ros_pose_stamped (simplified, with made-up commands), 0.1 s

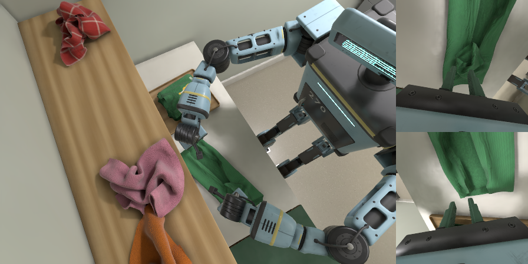R 529 -198 90, -27 -9 -96, 95 12 -28, 29. L 528 98 92, -20 -9 -98, -95 -23 22, 28. Base. Camera 679 78 1044, -17 -30 -94, -88 47 0
right_pose: {position: {x: 0.5285, y: -0.1976, z: 0.0902}, orientation: {x: -0.652, y: -0.744, z: 0.124, w: 0.075}}
right_gripper: {position: 0.0291}
left_pose: {position: {x: 0.5276, y: 0.0979, z: 0.0919}, orientation: {x: 0.782, y: -0.613, z: -0.053, w: 0.097}}
left_gripper: {position: 0.0285}
base: {forward: 0.0000, left: 0.0000, turn_left: 0.000}

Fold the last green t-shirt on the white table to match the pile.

right_pose: {position: {x: 0.5232, y: -0.2047, z: 0.0978}, orientation: {x: -0.695, y: -0.713, z: 0.081, w: 0.046}}
left_pose: {position: {x: 0.5226, y: 0.0905, z: 0.1020}, orientation: {x: 0.815, y: -0.574, z: -0.041, w: 0.067}}
